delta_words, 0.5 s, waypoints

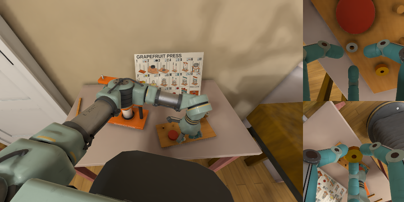R 421 263 152, 0 100 1, -88 0 -48, 23, tips 0 -18 146, 17 10 146, -17 10 147. L 165 562 280, 0 100 0, -26 0 96, 34, tips 0 25 133, 21 -13 132, -21 -12 133. Base. Camera 600, 0 73 68, 100 0 0

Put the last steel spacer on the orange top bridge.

R right 0 close 15t500512494i484492492m517490491 L left 3 down 30 near 2 cw 1 tipleft 1 open 1t500500500i500500500m500500500 B500500500
